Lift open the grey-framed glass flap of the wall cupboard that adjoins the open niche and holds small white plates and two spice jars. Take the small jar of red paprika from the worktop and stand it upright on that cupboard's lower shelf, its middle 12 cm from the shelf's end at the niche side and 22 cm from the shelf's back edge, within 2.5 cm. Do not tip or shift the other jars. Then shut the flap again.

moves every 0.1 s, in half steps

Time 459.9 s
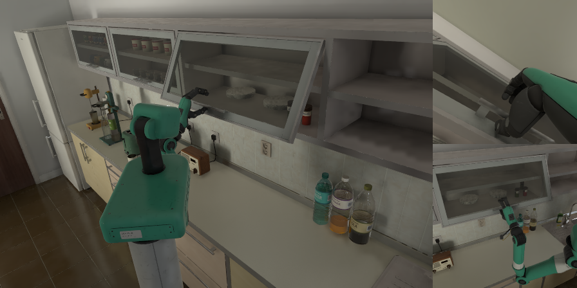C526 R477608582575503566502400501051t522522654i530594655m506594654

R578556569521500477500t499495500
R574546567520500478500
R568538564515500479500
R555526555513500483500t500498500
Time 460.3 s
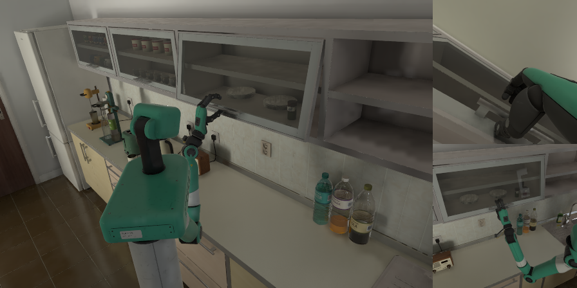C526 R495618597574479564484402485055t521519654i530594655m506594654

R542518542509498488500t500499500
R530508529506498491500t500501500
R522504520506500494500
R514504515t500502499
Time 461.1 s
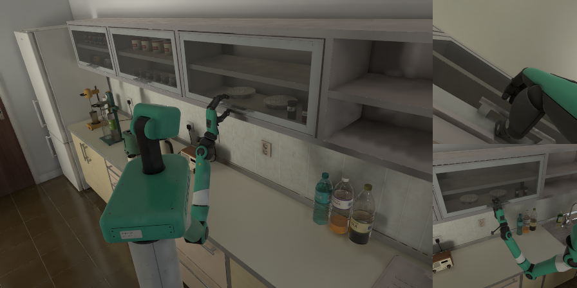C526 R504621606571468563476405479052t521522652i530594655m506594654

R508500505503500498500
R506500506
R506500506501500497500t500500501
R505500504
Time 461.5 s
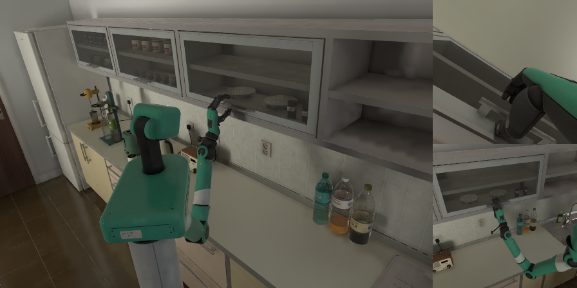C526 R505621607570466563475406478051t522523653i530594655m506594654

hold
hold
R505498504
Rt500497501
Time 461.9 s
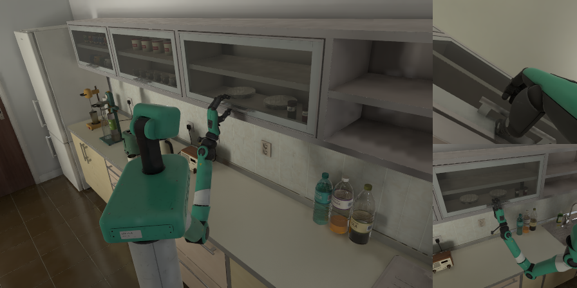C526 R505622607570466563475406478049t521524653i530594655m506594654

R499500498t500496501
R489504490
R475512478t500496500
R462518465t500500499
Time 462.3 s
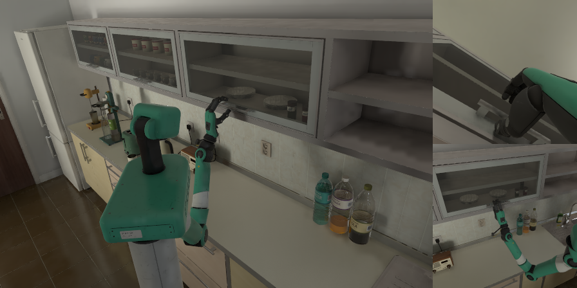C526 R502623604570466563474406478053t521521654i530594655m506594654

R456520459
R452522457
R457520461t500501500
R464516468
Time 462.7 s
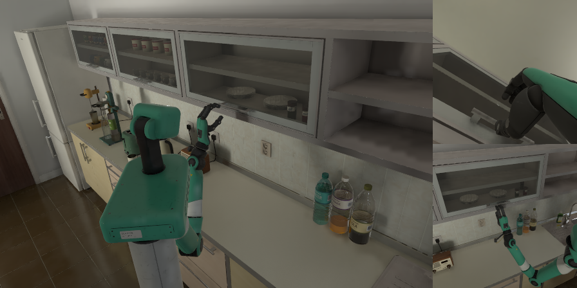C526 R491628594570466563474406478052t522522653i530594655m506594654

R475512478
R483506484
R490504492
hold
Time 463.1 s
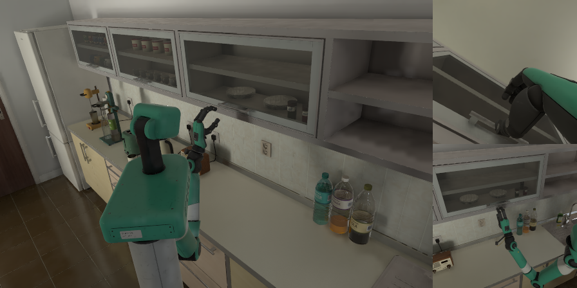C526 R488630591570466563474406478051t522522653i530594655m506594654

hold
hold
hold
hold
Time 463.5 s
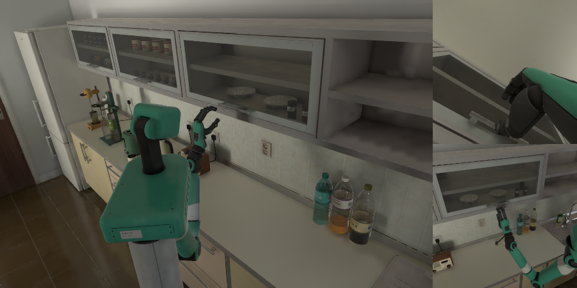C526 R488630591570466563474406478051t522522653i530594655m506594654

hold
hold
hold
hold
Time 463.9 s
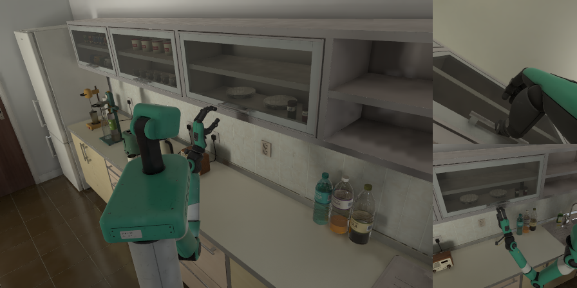C526 R488630591570466563474406478051t522522653i530594655m506594654

done
